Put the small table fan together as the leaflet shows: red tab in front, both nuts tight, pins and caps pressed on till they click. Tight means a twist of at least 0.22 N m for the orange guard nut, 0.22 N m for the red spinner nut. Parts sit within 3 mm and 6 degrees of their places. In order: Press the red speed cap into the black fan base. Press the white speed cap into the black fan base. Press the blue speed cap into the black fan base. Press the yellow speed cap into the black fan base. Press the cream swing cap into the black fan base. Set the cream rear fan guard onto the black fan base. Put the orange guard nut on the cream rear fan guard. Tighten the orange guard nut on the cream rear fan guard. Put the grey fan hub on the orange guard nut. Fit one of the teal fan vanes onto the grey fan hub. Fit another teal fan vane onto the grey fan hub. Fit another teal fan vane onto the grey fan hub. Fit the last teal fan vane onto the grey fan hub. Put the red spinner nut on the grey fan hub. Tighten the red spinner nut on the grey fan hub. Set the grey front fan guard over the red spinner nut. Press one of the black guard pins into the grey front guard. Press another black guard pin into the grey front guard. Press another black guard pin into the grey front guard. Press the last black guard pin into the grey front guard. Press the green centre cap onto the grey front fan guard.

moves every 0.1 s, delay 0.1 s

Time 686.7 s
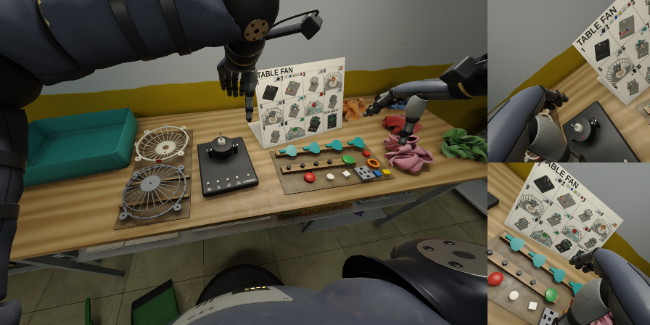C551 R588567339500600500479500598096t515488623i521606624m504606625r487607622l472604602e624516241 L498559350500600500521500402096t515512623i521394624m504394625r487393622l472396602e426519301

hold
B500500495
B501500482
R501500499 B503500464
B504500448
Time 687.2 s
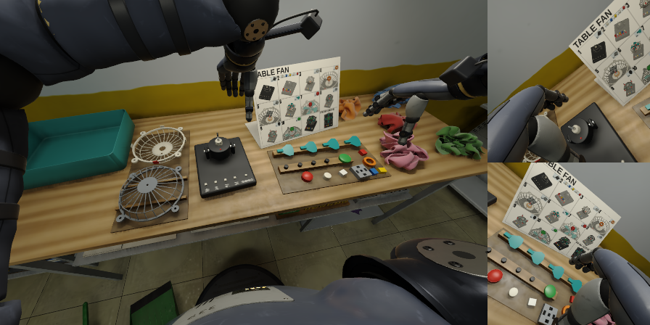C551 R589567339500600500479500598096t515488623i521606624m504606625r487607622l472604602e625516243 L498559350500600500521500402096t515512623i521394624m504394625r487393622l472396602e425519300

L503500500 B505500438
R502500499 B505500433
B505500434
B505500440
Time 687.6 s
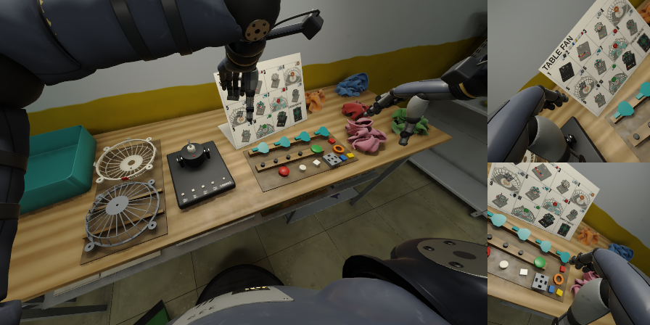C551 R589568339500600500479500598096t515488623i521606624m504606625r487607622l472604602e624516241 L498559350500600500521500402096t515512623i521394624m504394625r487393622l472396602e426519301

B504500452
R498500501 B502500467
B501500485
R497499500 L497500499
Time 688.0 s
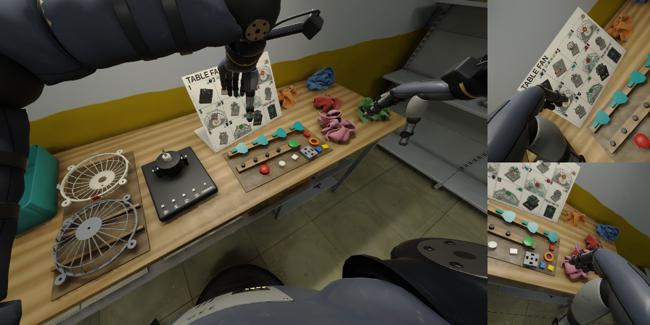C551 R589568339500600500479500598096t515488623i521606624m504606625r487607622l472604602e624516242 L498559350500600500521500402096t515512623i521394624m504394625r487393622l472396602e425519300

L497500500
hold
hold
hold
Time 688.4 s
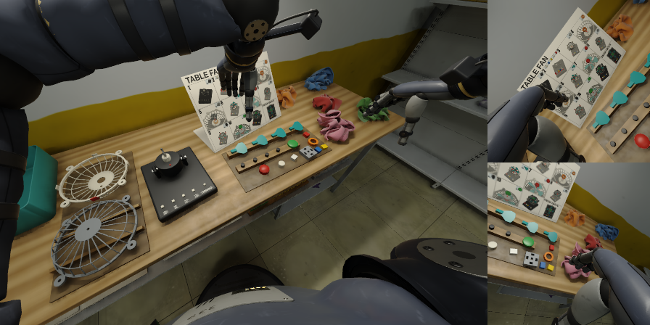C551 R588567339500600500479500598096t515488623i521606624m504606625r487607622l472604602e625516241 L498559350500600500521500402096t515512623i521394624m504394625r487393622l472396602e426519301

hold
hold
hold
L500500500500500499500
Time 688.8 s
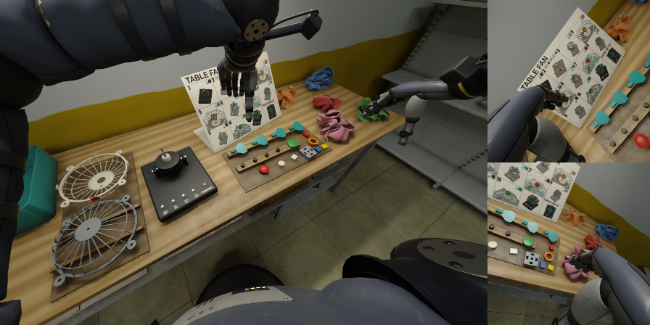C551 R588567339500600500479500598096t515488623i521606624m504606625r487607622l472604602e624516241 L498559350500600500521500402096t515512623i521394624m504394625r487393622l472396602e426519301

L502502499498500497500
L505505498496499493500e496503500
L507507498494498488500e493504500
L509507497492498484500e489507501
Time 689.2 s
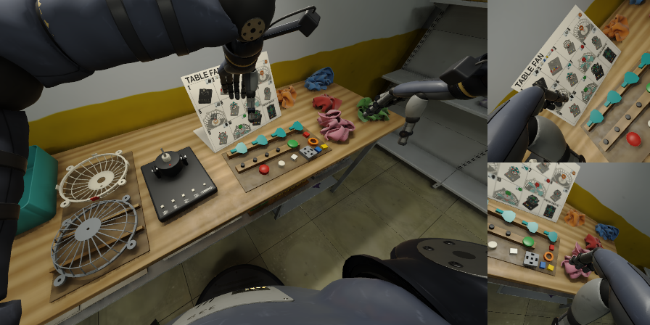C551 R588567339500600500479500598096t515488623i521606624m504606625r487607622l472604602e624516241 L499560349507600496522495403096t515512623i521394624m504394625r487393622l472396602e425520301

L512507495489497480500e487510501
L515505494487495476500e485511500
L517502494485493472500e483513500
L517497495482491468500e481515500
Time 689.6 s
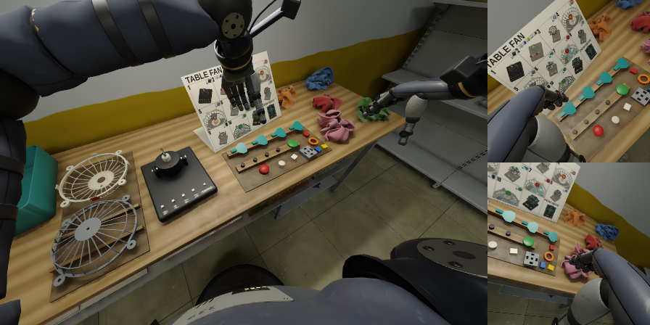C551 R588567339500600500479500598096t515488623i521606624m504606625r487607622l472604602e624516241 L506562346538590481522471407096t515512623i521394624m504394625r487393622l472396602e420523301

L516490497480489464500e478518499
L514482501477486461500e476520497
L510474506474482458500e475521496
L503466514472479456500e473524494
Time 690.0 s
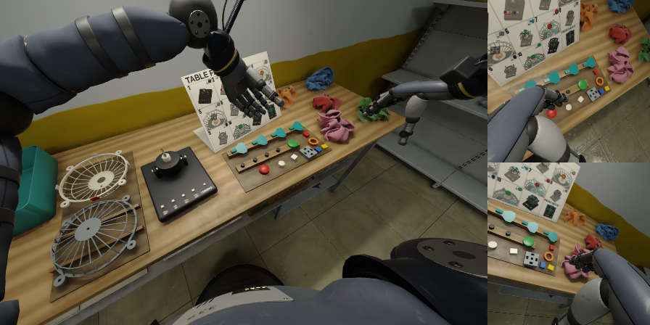C551 R588567339500600500479500598096t515488623i521606624m504606625r487607622l472604602e624516241 L515555345582549470512435425096t515512623i521394624m504394625r487393622l472396602e411530301

L492460524470477454500e473523492
L478458535467475452500e473524490
L461460546464472451500e472526488
L443466555462470450500e472527486
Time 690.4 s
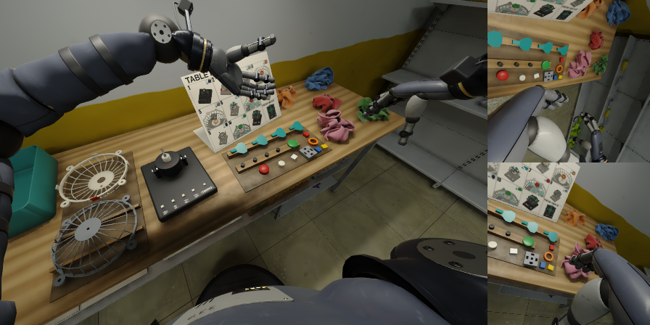C551 R588567339500600500479500598096t515488623i521606624m504606625r487607622l472604602e624516241 L511536358597476498477411461096t515512623i521394624m504394625r487393622l472396602e400540298

L425476562461468449500e474527485
L409491565461467449500e475527482
L394509562461466449500e475526480
L384527555461465449500
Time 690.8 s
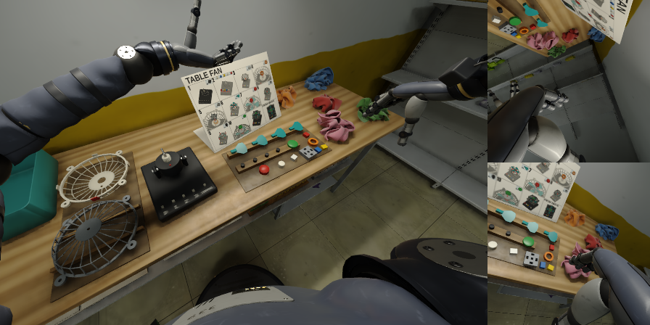C551 R588568339500600500479500598096t515488623i521606624m504606625r487607622l472604602e624516241 L475527387546437563427433486096t515512623i521394624m504394625r487393622l472396602e389551291

L383539545463465450500
L393540536467466452500e489513488
L409535527472467456500
L425533519474470459500
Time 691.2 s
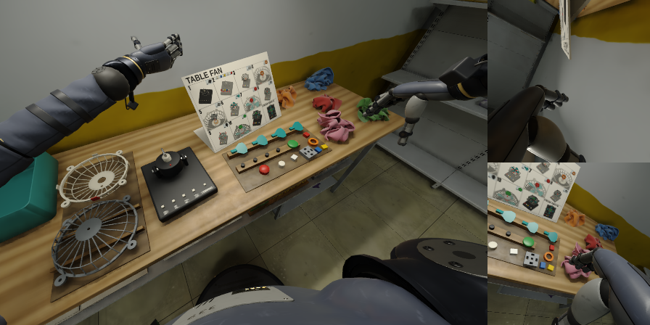C551 R588567339500600500479500598096t515488623i521606624m504606625r487607622l472604602e625516241 L421545407462481591409489460096t515512623i521394624m504394625r487393622l472396602e381559284

L437534511476472461500
L447536502477473463500
L458537495478475466500
L468537489479478468500
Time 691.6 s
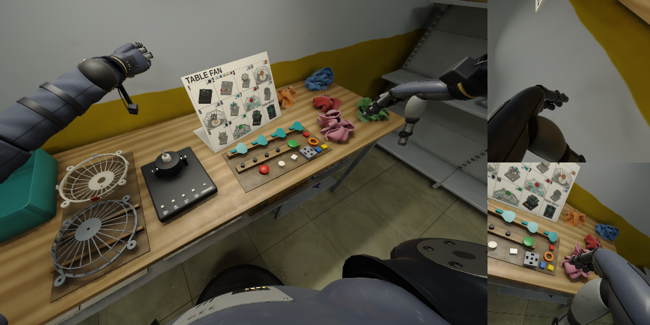C551 R588568339500600500479500598096t515488623i521606624m504606625r487607622l472604602e624516241 L398560409436532570429513430096t515512623i521394624m504394625r487393622l472396602e382557285

L477535485480480471500
L485531483481482473500e504496505
L492527482483485476500e502494502
L496522482485487480500
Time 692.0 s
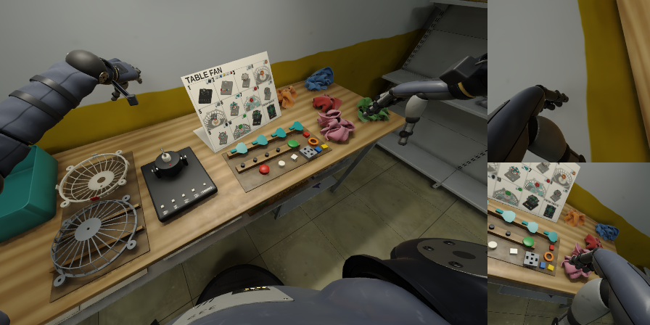C551 R588567339500600500479500598096t515488623i521606624m504606625r487607622l472604602e624516241 L389578400446577534461512409096t515512623i521394624m504394625r487393622l472396602e384556287

L499518483486489483500
L502515486488491485500
L503510489491493488500
L502507491493495491500
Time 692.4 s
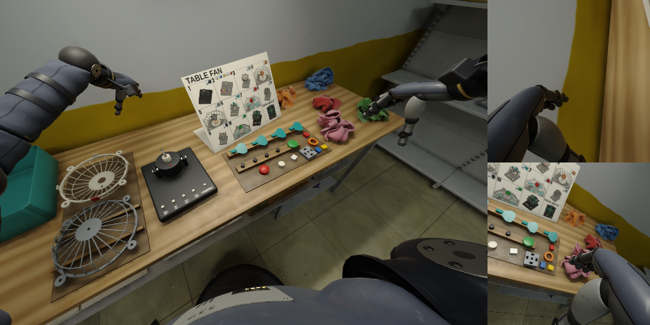C551 R588568339500600500479500598096t515488623i521606624m504606625r487607622l472604602e624516241 L390585393461591514475504403096t515512623i521394624m504394625r487393622l472396602e385556288

L501504494495497495500e501497501
L501502497e500495501
Le500498500
hold
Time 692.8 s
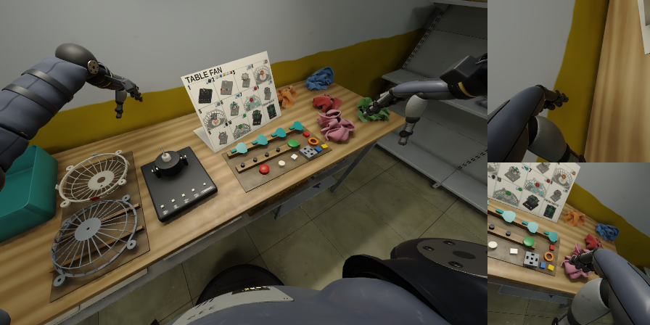C551 R588567339500600500479500598096t515488623i521606624m504606625r487607622l472604602e624516241 L391586391466594507479500402096t515512623i521394624m504394625r487393622l472396602e385555288

hold
hold
hold
R502501502500501501500e502505501
R505504504500503502500e505511503
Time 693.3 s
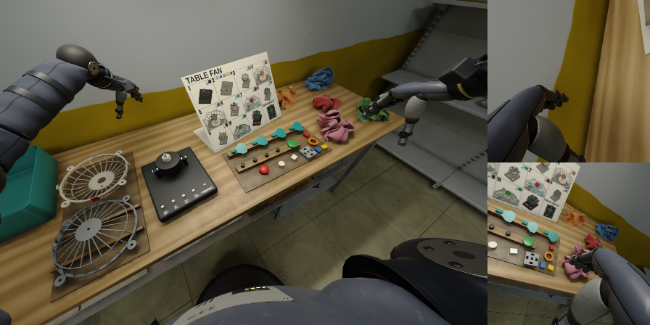C551 R588568339500600500479500598096t515488623i521606624m504606625r487607622l472604602e624516241 L391587391466594507478500402096t515512623i521394624m504394625r487393622l472396602e385555288

R509508507499505504500e509517506
R511511510498507505500e511522511
R513515514498509506500e513529514
R512520518497510506500e513534519 L500500500
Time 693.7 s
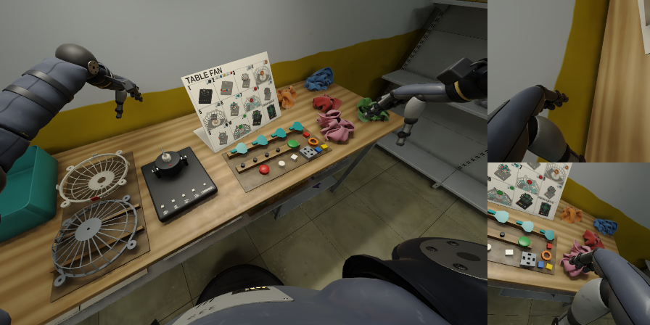C551 R592571343494600499488501599096t515488623i521606624m504606625r487607622l472604602e629526246 L391586391466594507478500402096t515512623i521394624m504394625r487393622l472396602e385555288

R510524522496511507500e512537524
R506528525496512506500e510541529
R502530529495512505500e506540536
R496531533494512504500e502538541
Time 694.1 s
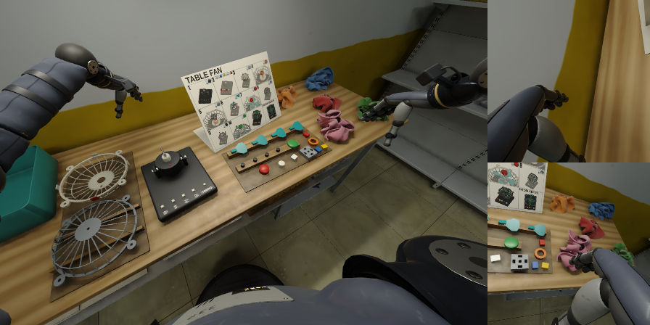C551 R595580351484599495502505600096t515488623i521606624m504606625r487607622l472604602e633538254 L391586391466594507478500402096t515512623i521394624m504394625r487393622l472396602e385555288

R489530536494512502500e496535546
R483527537495511500500e491532549
R479523538496511498500 L499500500500500499500
R475517539498511495500e481522552
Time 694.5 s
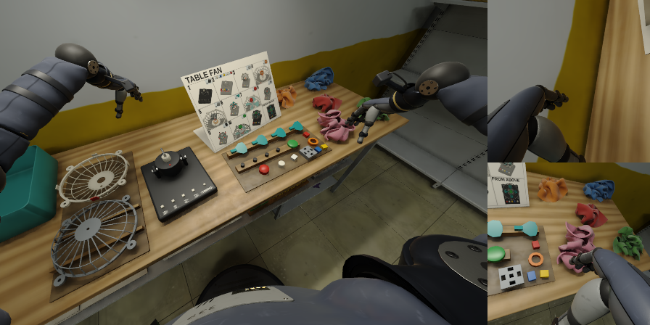C551 R591593365479597490519514597096t515488623i521606624m504606625r487607622l472604602e631553273 L391586391466594507478500402096t515512623i521394624m504394625r487393622l472396602e385555288

R472511538499510493500e477507551
R472502536501509492500e476499545
R473498532502509491500e473498543
R475494529503508491500e473497538
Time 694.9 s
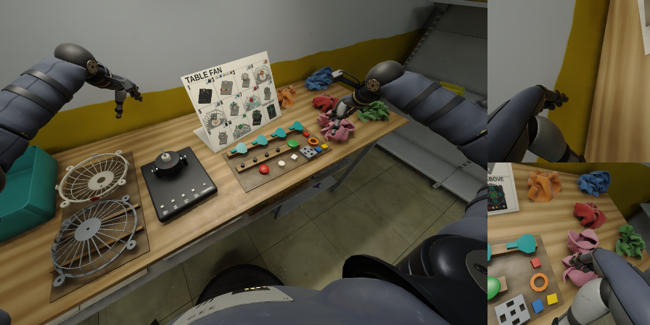C551 R581598381485598490534514593096t515488623i521606624m504606625r487607622l472604602e622559295 L391586391467594507478500402096t515512623i521394624m504394625r487393622l472396602e385555288

R478490525505507492500e476493531
R482489520505506493500e480493523
R486490515504505494500e484494517
R490493510503503496500
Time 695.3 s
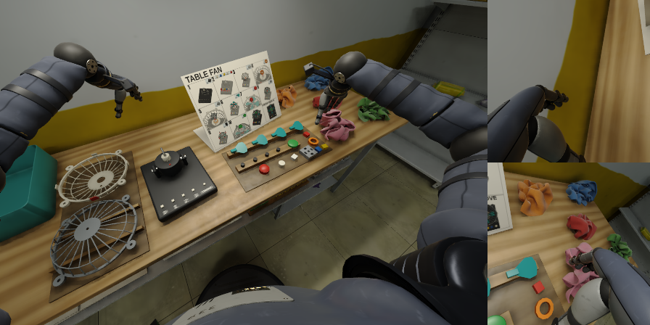C551 R572594393496600497545505589096t515488623i521606624m504606625r487607622l472604602e612556308 L391586391467594507478500402096t515512623i521394624m504394625r487393622l472396602e385555288

R494496505502502498500
R498498502501501499500
hold
hold
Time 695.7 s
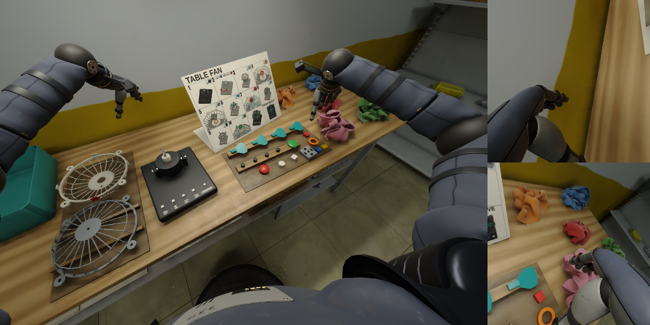C551 R569593396500600500549500587096t515488623i521606624m504606625r487607622l472604602e608555312 L391586391467594507478500402096t515512623i521394624m504394625r487393622l472396602e385555288

hold
Rm500498500
Ri498500500m500481499r500489501l500498501
Ri496500500m500456485r500458494l502476507
Ri495500500m502444462r502436467l506446496
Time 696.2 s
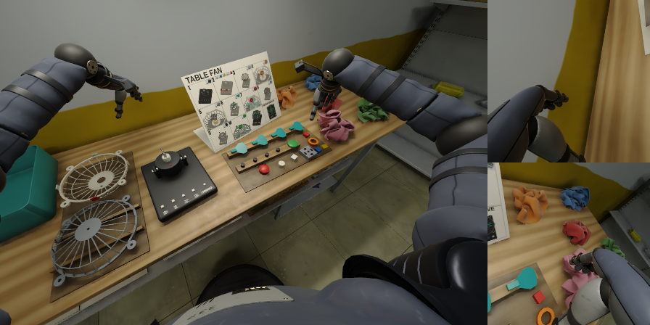C551 R569593396500600500549500587093t515488623i519606624m504586623r487592623l472599605e608555312 L391586391467594507478500402096t515512623i521394624m504394625r487393622l472396602e385555288

Ri496500500m502457456r503447447l507438468
Rm502481467r502475452l504460454
Rl502487464
Rm500499493
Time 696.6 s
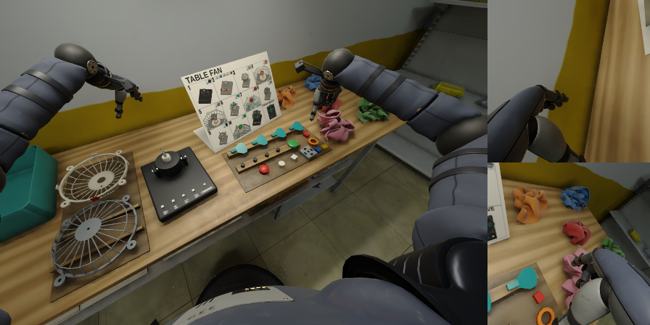C551 R569593396500600500549500587072t515488623i515605624m506544580r490540570l478538570e608555312 L391586391467594507478500402096t515512623i521394624m504394625r487393622l472396602e385555288

Rt500501500i500497501m500500496r500500498l501501494
Rt500509501i500486501
Rt500512501i500484501
Rt500515501i500486500
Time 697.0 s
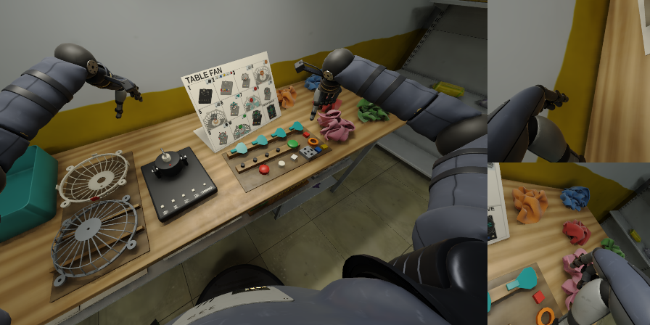C551 R569593396500600500549500587062t515493624i515596626m506544575r490540567l479539561e608555312 L391586391467594507478500402096t515512623i521394624m504394625r487393622l472396602e385555288

Rt500513500i500488500
Rt500513500i500486500
Rt500513500i500487500
Rt500512500i500495500
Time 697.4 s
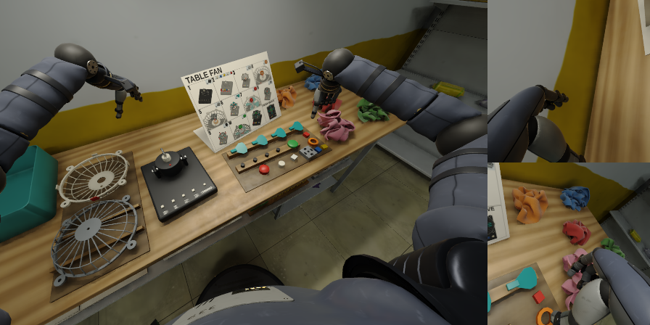C551 R569593396500600500549500587037t515509624i515579625m506544575r490540566l479539560e608555312 L391586391467594507478500402096t515512623i521394624m504394625r487393622l472396602e385555288

Rt500509500i500496500
Rt500507499i500490499m500500498r500501498l500500498
Rt499500500i500497500m500500499r500501500l500500499
Rt500506499i500494499r500500499
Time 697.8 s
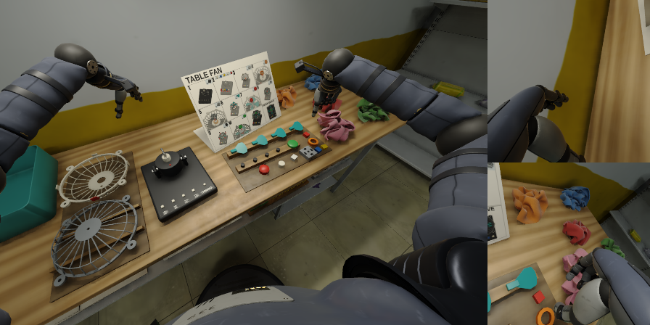C551 R569593396500600500549500587022t515521624i516570625m506544574r490540566l479539559e608555312 L391586391467594507478500402096t515512623i521394624m504394625r487393622l472396602e385555288

Rt500500501i499504501m500500501r500500501
hold
hold
Rt500499500
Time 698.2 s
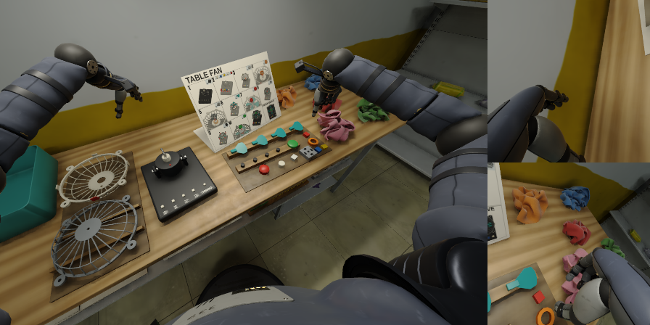C551 R569593396500600500549500587023t515521625i515573626m506544574r490540566l478539559e608555312 L391586391467594507478500402096t515512623i521394624m504394625r487393622l472396602e385555288

hold
R500508500500503500500
R501519501500509500500
R501528502500514500500
R501532502500515500500
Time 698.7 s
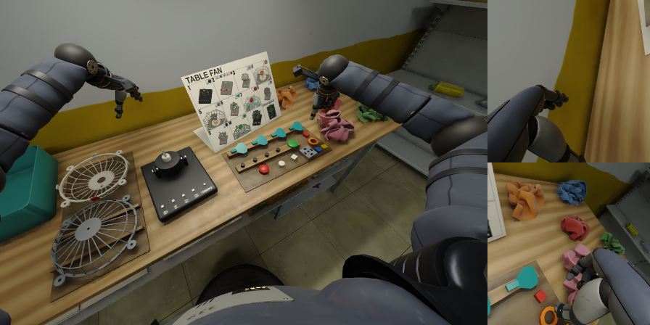C551 R569599396500600500558500581023t515520624i515573626m506544574r490540566l478539559e606558313 L391586391467594507478500402096t515512623i521394624m504394625r487393622l472396602e385555288

R501533502500515500500
R501532502501515500500e489510508
R501531501501515500500e489508508
R501530501500513500500
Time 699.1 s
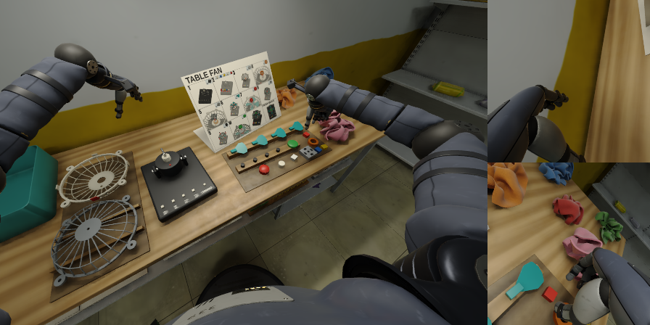C551 R570612397500600500573500568023t515520624i515573626m506544574r490540566l478539559e603562316 L391586391467594507478500402096t515512623i521394624m504394625r487393622l472396602e385555288

R501527501500509500500
R500524501
R500517500
hold
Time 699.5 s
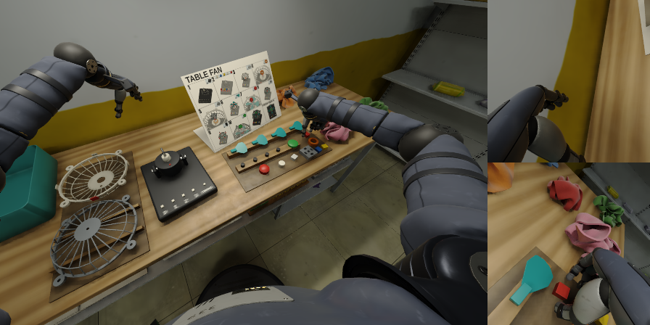C551 R570623397500600500580500560023t515520624i515573626m506544574r490540566l478539559e599566318 L391586391467594507478500402096t515512623i521394624m504394625r487393622l472396602e385555288

hold
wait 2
Rt500506500i500493500
Rt500513500i501486500
Ri501486500
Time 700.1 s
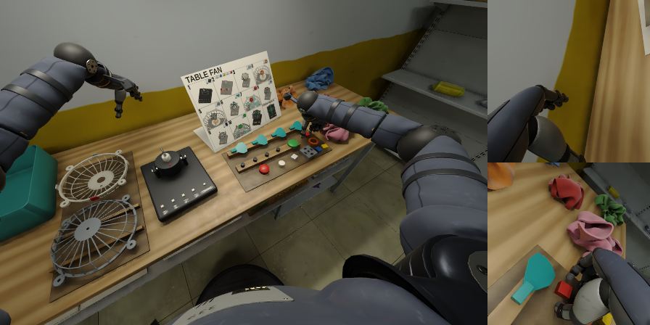C551 R570624397500600500580500560022t515521625i515573626m506544574r490540566l478539559e599566318 L391586391467594507478500402096t515512623i521394624m504394625r487393622l472396602e385555288

Rt500511500i500492500
Rt500500499i500496499
Rt501509497i502487496m500500499r500500499l501500499
Rt502517493i504479491m500500497r500500497l501500497
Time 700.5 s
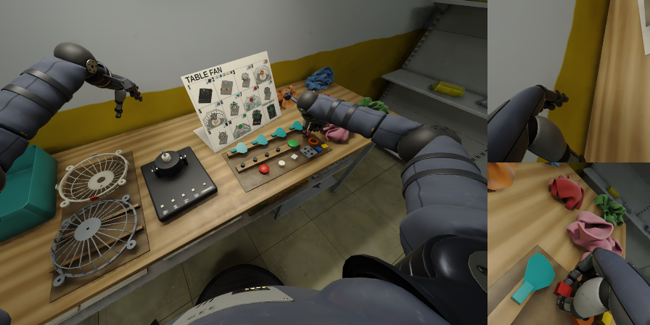C551 R570623398500600500580500560007t515531625i515563627m506544574r490540566l478539559e599566318 L391586391467594507478500402096t515512623i521394624m504394625r487393622l472396602e385555288

Rt503525491i505476490
Rm500500497r500500497
Rt503525491m500500497r500500497l500500498
Rm500500497l500500498
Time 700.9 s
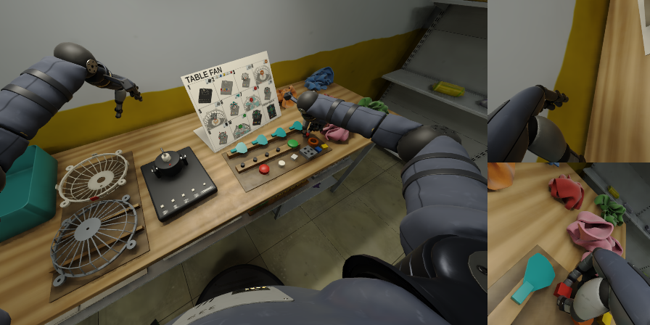C551 R570623398500600500580500560006t515530624i516559625m506544571r490540563l479539556e599566318 L391586391467594507478500402096t515512623i521394624m504394625r487393622l472396602e385555288

Rm500500497r500500497l500501498
R500499500
R500495500i504477490m500500497r500501497l501501498
R500490500
R500484500m500500497r500501497l500501498
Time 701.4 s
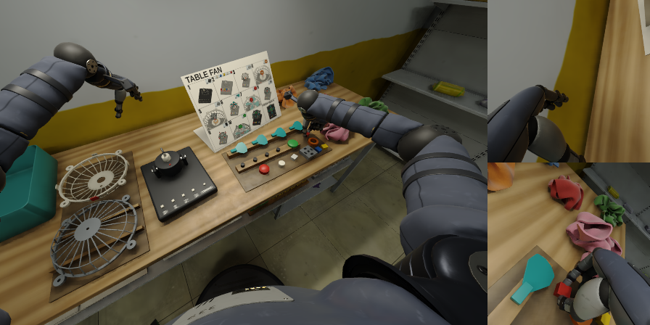C551 R570622398500600500580500560006t514531624i519560626m506544567r490541559l479541553e599566318 L391586391467594507478500402096t515512623i521394624m504394625r487393622l472396602e385555288

R500480500
R500481499t507523491i499476489m500500497r500501498l500501498
R500486499
R500493500t509523492m500501498r500501499l500500499
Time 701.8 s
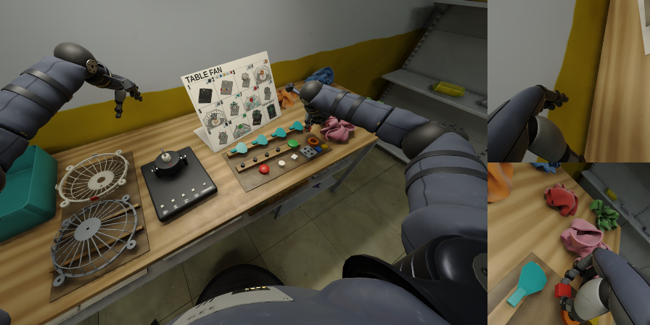C551 R570614397500600501580500560005t512532624i519560626m506544563r490542556l478542551e600563318 L391586391467594507478500402096t515512623i521394624m504394625r487393622l472396602e385555288

R500498500
hold
hold
R494487496500496500500
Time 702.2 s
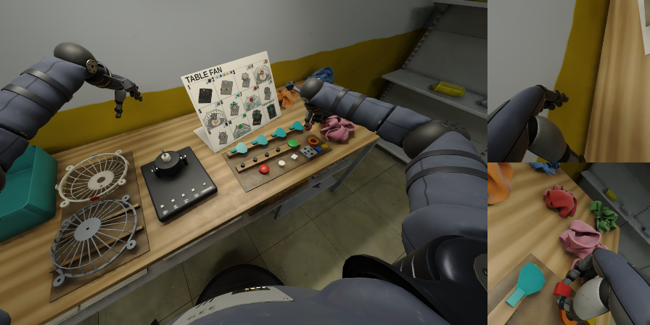C551 R570614397500600500580500560007t516531624i518560626m506545562r490542556l478542551e600563318 L391586391467594507478500402096t515512623i521394624m504394625r487393622l472396602e385555288

R485476490500491500500
R471477480500481500500e509490494
R457487471500472500500i502477490r499501500e511492492
R451492466500467500500
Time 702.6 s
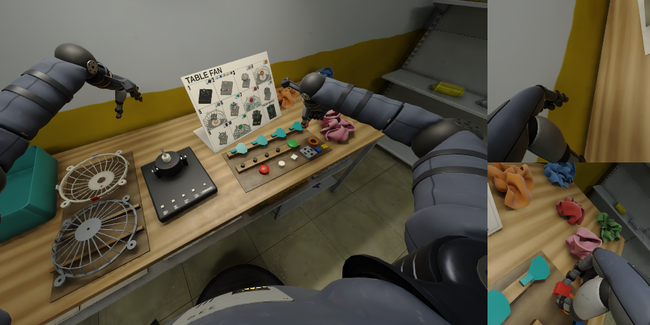C551 R561607392500600501566500575007t517531624i518560626m506545562r490542556l478542551e602561316 L391587391467594507478500402096t515512623i521394624m504394625r487393622l472396602e385556288

R450493465499466500500
R450492466499466500500
R449492466499466500500
R449492466500466501500e498495502
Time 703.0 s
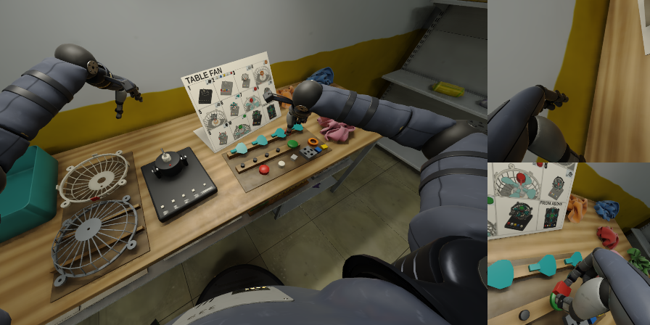C551 R540603377501600500522500598006t519531624i516559625m506545562r490543556l478542551e605560314 L390586391467594507478500402096t515512623i521394624m504394625r487393622l472396602e385555288

R449493466500466501500
R449494466499467501500t500524491
R449495466499467501500
R449496466499466500500
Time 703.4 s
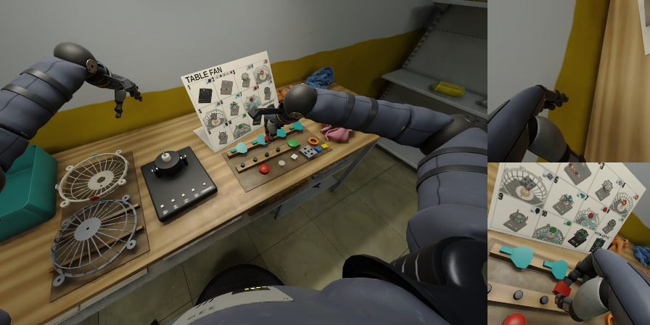C551 R515600360500600500467500594006t518531624i516560625m506545562r490543556l478542551e602558317 L391586391467594507478500402096t515512623i521394624m504394625r487393622l472396602e385555288

R449497466500466500500
R449497466500466501500e479499514
R449498466499466501500e473498516
R450500466499466501500e470501516
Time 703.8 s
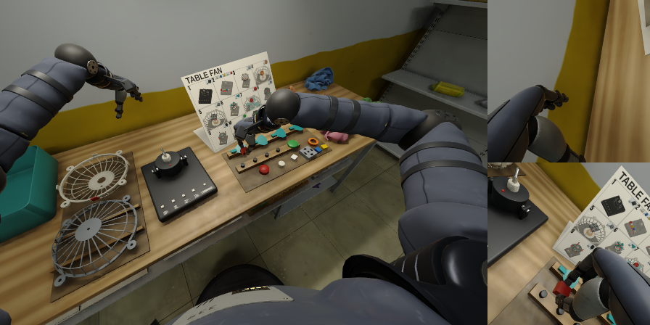C551 R493599346500600500426500567006t518531624i516560625m506545562r490543556l478542551e592559323 L391586391467594507478500402096t515512623i521394624m504394625r487393622l472396602e385555288

R449501466500467501500t499524491e464503517
R449501467500467501500
R450503466500466500500
R449502466500466500500
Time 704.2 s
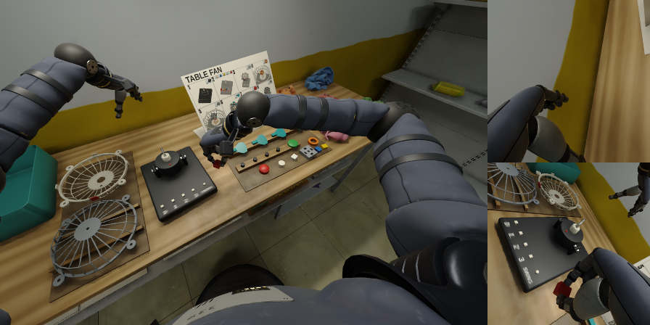C551 R474599333500600500404500529006t516531624i516560625m506545562r490543556l478542551e580559329 L391586391467594507478500402096t515512623i521394624m504394625r487393622l472396602e385555288

R450503466499467500500
R450503466499467501500
R450504466500467501500
R450504466500467501500
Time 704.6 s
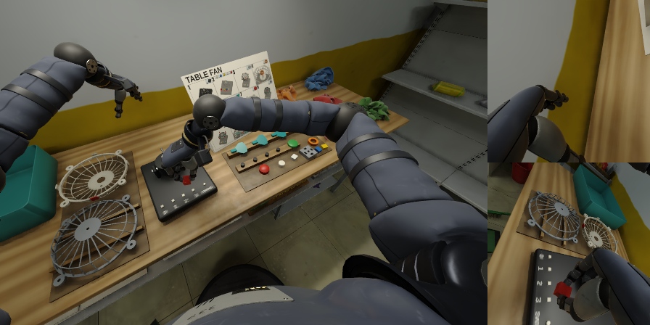C551 R450601317501600500403501474006t515531624i516560626m506545562r490543556l478542551e551563333 L391586391467594507478500402096t515512623i521394624m504394625r487393622l472396602e385555288

R453506469500469501500e440505493
R467514478500478501500e459507492
R484520489501488501500e478513493
R496516496e495510497
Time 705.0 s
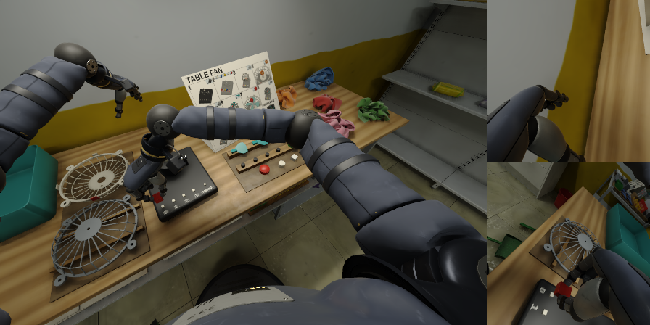C551 R436607307500600500418500443006t515531624i516560626m506545562r490543556l478542551e532567331 L391586391467594507478500402096t515512623i521394624m504394625r487393622l472396602e386555288

Re499505499
hold
hold
R498501503500503500500
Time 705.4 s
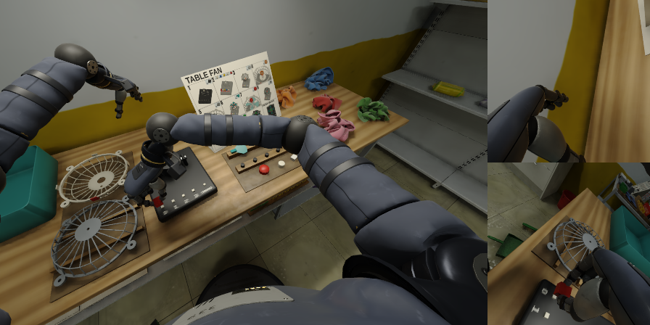C551 R435608307500600500418500443006t515531624i516560626m506545562r490543556l478542551e532569330 L391586391467594507478500402096t515512623i521394624m504394625r487393622l472396602e385555288

R496503505499505500500
R497507503 L501500500
R498511501
R499513500
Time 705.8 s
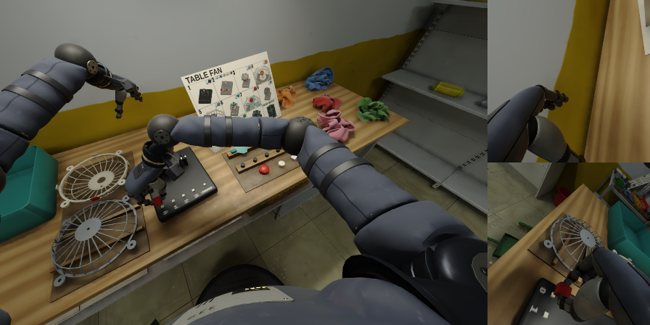C551 R434611308500600499415499447006t515531624i516560626m506545562r490543556l478542551e531570330 L391586391467594507478500402096t515512623i521394624m504394625r487393622l472396602e385555288

R500514500
R501512500
R501508500
R500505500
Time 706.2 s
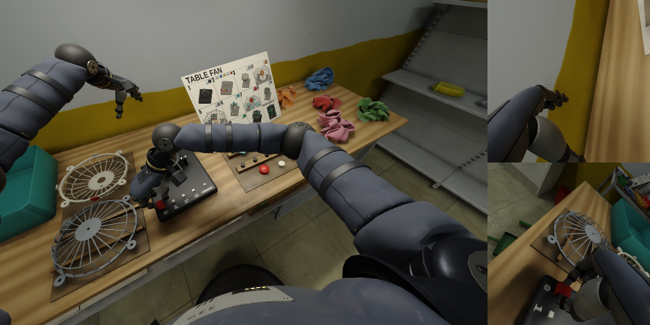C551 R434616308500600499415499447006t515531624i516560626m506545562r490543556l478542551e531573329 L391586391467594507478500402096t515512623i521394624m504394625r487393622l472396602e385555288

R500504500
R500505500
R500505500
R500503500
